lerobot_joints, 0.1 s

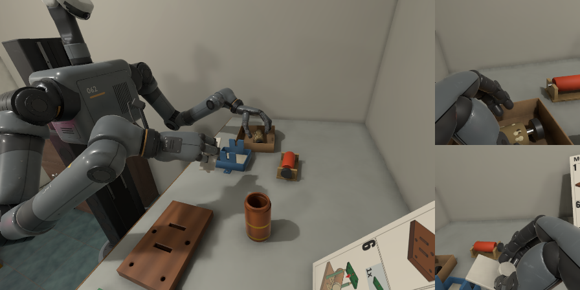R joints 7 38 4 119 -116 60 -140, 530 -123 954, 15 75 -64, 99 -9 12, 16, tips 17 30 123, 25 62 124, 6 64 124, -14 43 57. L joints 6 24 -8 118 24 -57 41, 610 198 851, 32 -49 -81, -95 -19 -26, 50, tips 16 -13 124, 27 -80 125, 6 -80 124, -16 -80 121. Torso joints 555. Base. Camera 733 -526 1204, -34 81 -48, 94 33 -11
{"right_j1.pos": 7.3, "right_j2.pos": 38.4, "right_j3.pos": 3.8, "right_j4.pos": 118.9, "right_j5.pos": -116.1, "right_j6.pos": 59.9, "right_j7.pos": -140.3, "right_grip.pos": 17, "right_thumb_x.pos": 17.0, "right_thumb_y.pos": 30.1, "right_thumb_z.pos": 122.8, "right_index_x.pos": 24.9, "right_index_y.pos": 62.0, "right_index_z.pos": 124.4, "right_middle_x.pos": 5.6, "right_middle_y.pos": 63.9, "right_middle_z.pos": 124.4, "right_ring_x.pos": -13.6, "right_ring_y.pos": 42.8, "right_ring_z.pos": 56.7, "left_j1.pos": 5.8, "left_j2.pos": 23.7, "left_j3.pos": -8.3, "left_j4.pos": 118.0, "left_j5.pos": 24.2, "left_j6.pos": -57.0, "left_j7.pos": 40.9, "left_grip.pos": 52, "left_thumb_x.pos": 16.5, "left_thumb_y.pos": -13.3, "left_thumb_z.pos": 123.6, "left_index_x.pos": 26.5, "left_index_y.pos": -79.7, "left_index_z.pos": 124.9, "left_middle_x.pos": 5.6, "left_middle_y.pos": -80.1, "left_middle_z.pos": 124.4, "left_ring_x.pos": -15.5, "left_ring_y.pos": -80.1, "left_ring_z.pos": 121.3, "t1.pos": 555.2, "forward.pos": 0.0, "left.pos": 0.0, "turn_left.pos": 0.0}

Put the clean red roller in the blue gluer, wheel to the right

{"right_j1.pos": 7.3, "right_j2.pos": 38.4, "right_j3.pos": 3.9, "right_j4.pos": 118.9, "right_j5.pos": -116.0, "right_j6.pos": 59.9, "right_j7.pos": -140.3, "right_grip.pos": 2, "right_thumb_x.pos": 20.0, "right_thumb_y.pos": 57.1, "right_thumb_z.pos": 111.8, "right_index_x.pos": 23.9, "right_index_y.pos": 48.0, "right_index_z.pos": 119.4, "right_middle_x.pos": 5.6, "right_middle_y.pos": 49.0, "right_middle_z.pos": 117.5, "right_ring_x.pos": -13.5, "right_ring_y.pos": 42.9, "right_ring_z.pos": 56.7, "left_j1.pos": 8.6, "left_j2.pos": 24.3, "left_j3.pos": -7.1, "left_j4.pos": 119.7, "left_j5.pos": 26.5, "left_j6.pos": -59.4, "left_j7.pos": 41.7, "left_grip.pos": 52, "left_thumb_x.pos": 16.6, "left_thumb_y.pos": -13.5, "left_thumb_z.pos": 123.6, "left_index_x.pos": 26.8, "left_index_y.pos": -79.8, "left_index_z.pos": 124.8, "left_middle_x.pos": 5.6, "left_middle_y.pos": -80.5, "left_middle_z.pos": 124.3, "left_ring_x.pos": -15.7, "left_ring_y.pos": -80.3, "left_ring_z.pos": 121.3, "t1.pos": 555.2, "forward.pos": -0.3, "left.pos": 0.0, "turn_left.pos": 0.0}
